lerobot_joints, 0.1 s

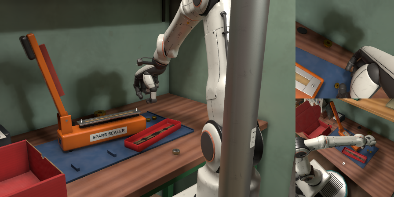R joints 25 12 107 18 29 -43, 647 -202 110, 3 1 -100, 99 -15 2, 27, tips 23 33 155, 24 100 156, 9 62 106, -14 57 94, -31 56 85. Torso joints 459. Camera -309 541 507, 75 -59 -30, -62 -78 -1
{"j1.pos": 24.7, "j2.pos": 12.3, "j3.pos": 107.4, "j4.pos": 17.8, "j5.pos": 29.3, "j6.pos": -42.8, "grip.pos": 20, "thumb_x.pos": 23.2, "thumb_y.pos": 33.0, "thumb_z.pos": 154.8, "index_x.pos": 23.5, "index_y.pos": 100.1, "index_z.pos": 156.1, "middle_x.pos": 9.0, "middle_y.pos": 61.9, "middle_z.pos": 105.6, "ring_x.pos": -13.8, "ring_y.pos": 56.8, "ring_z.pos": 93.8, "little_x.pos": -30.6, "little_y.pos": 55.7, "little_z.pos": 84.6, "t1.pos": 459.5}

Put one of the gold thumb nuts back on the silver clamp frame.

{"j1.pos": 28.1, "j2.pos": 17.1, "j3.pos": 105.5, "j4.pos": 24.1, "j5.pos": 27.1, "j6.pos": -50.7, "grip.pos": 20, "thumb_x.pos": 23.1, "thumb_y.pos": 33.1, "thumb_z.pos": 154.8, "index_x.pos": 23.6, "index_y.pos": 100.5, "index_z.pos": 156.6, "middle_x.pos": 8.9, "middle_y.pos": 61.9, "middle_z.pos": 105.7, "ring_x.pos": -13.8, "ring_y.pos": 57.2, "ring_z.pos": 93.5, "little_x.pos": -30.4, "little_y.pos": 55.8, "little_z.pos": 84.6, "t1.pos": 459.4}
